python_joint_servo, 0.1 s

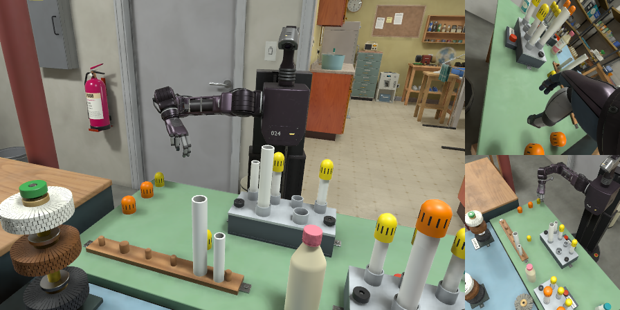R joints 116 117 -95 127 108 -77 -26, 282 -366 1055, 2 1 -100, 79 61 2, 54, tips 13 6 104, 20 72 105, 5 73 105, -9 34 55, -18 33 50. Torso joints 679. Base. Camera 1281 -122 1451, -93 -6 -37, -8 100 3
arm.servo_j([2.019, 2.046, -1.663, 2.209, 1.888, -1.341, -0.462])
arm.gripper.move(0.054)
arm.move_thumb(0.013, 0.006, 0.104)
arm.move_index(0.020, 0.072, 0.105)
arm.move_middle(0.005, 0.073, 0.105)
arm.move_ring(-0.009, 0.034, 0.055)
arm.move_little(-0.018, 0.033, 0.050)
torso.move(0.679)
base.move(0.000, 0.000, 0.000)

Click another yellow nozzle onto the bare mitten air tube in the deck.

arm.servo_j([1.838, 2.131, -1.652, 2.095, 1.934, -1.263, -0.721])
arm.gripper.move(0.053)
arm.move_middle(0.005, 0.072, 0.105)
arm.move_little(-0.017, 0.033, 0.049)
torso.move(0.677)
